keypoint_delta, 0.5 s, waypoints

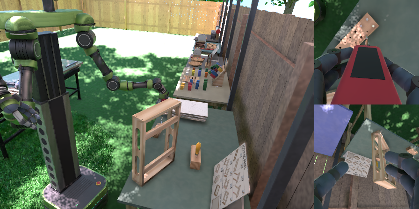R -487 496 742, 54 82 18, -39 5 92, 55, tips 0 -37 145, 12 35 146, -12 36 147. L 99 846 1592, -1 100 -1, 93 1 37, 35, tips 0 26 144, 12 -26 146, -12 -26 146. Base. Camera 1867, 3 46 89, 100 -6 0

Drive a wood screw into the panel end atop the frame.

R500500500502500495499501503t500500499i500500500m500500500 L541323395493499497518502513t500462481i500536483m500537482 B500500500
